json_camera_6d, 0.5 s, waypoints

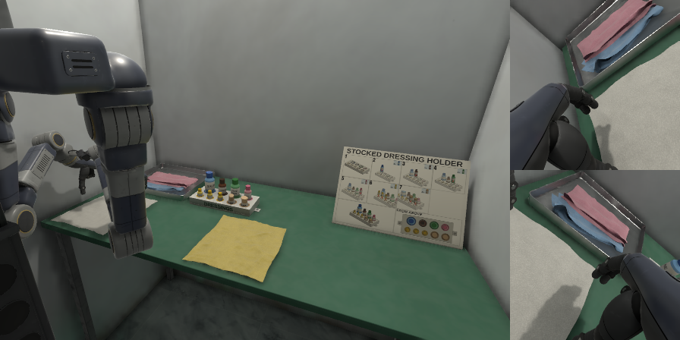R -460 94 984, -9 92 38, 26 -35 90, 82, tips 15 -1 125, 23 95 125, 6 96 126, -10 40 66, -22 39 59. L -639 64 1046, -3 93 37, -33 34 -88, 82, tips 15 2 125, 24 -95 126, 7 -95 125, -10 -40 66, -21 -39 59. Base. Camera 541, 3 -93 -36
{"right": {"position": [-0.460, 0.094, 0.984], "rotation": [-0.961, -0.182, 0.210, 0.263, -0.349, 0.899], "gripper": 0.082, "thumb": [0.015, -0.001, 0.125], "index": [0.023, 0.095, 0.125], "middle": [0.006, 0.096, 0.126], "ring": [-0.010, 0.040, 0.066], "little": [-0.022, 0.039, 0.059]}, "left": {"position": [-0.639, 0.064, 1.046], "rotation": [0.944, 0.144, -0.296, -0.328, 0.338, -0.882], "gripper": 0.082, "thumb": [0.015, 0.002, 0.125], "index": [0.024, -0.095, 0.126], "middle": [0.007, -0.095, 0.125], "ring": [-0.010, -0.040, 0.066], "little": [-0.021, -0.039, 0.059]}, "base": [0.000, 0.000, 0.000]}

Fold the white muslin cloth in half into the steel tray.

{"right": {"position": [-0.468, 0.160, 1.008], "rotation": [-0.961, -0.180, 0.212, 0.263, -0.339, 0.903], "gripper": 0.082, "thumb": [0.015, -0.001, 0.125], "index": [0.023, 0.096, 0.125], "middle": [0.006, 0.096, 0.126], "ring": [-0.010, 0.040, 0.066], "little": [-0.022, 0.039, 0.059]}, "left": {"position": [-0.652, 0.129, 1.070], "rotation": [0.944, 0.144, -0.296, -0.328, 0.339, -0.882], "gripper": 0.082, "thumb": [0.015, 0.002, 0.125], "index": [0.024, -0.095, 0.126], "middle": [0.007, -0.095, 0.125], "ring": [-0.010, -0.040, 0.066], "little": [-0.022, -0.039, 0.060]}, "base": [0.000, 0.000, 0.000]}
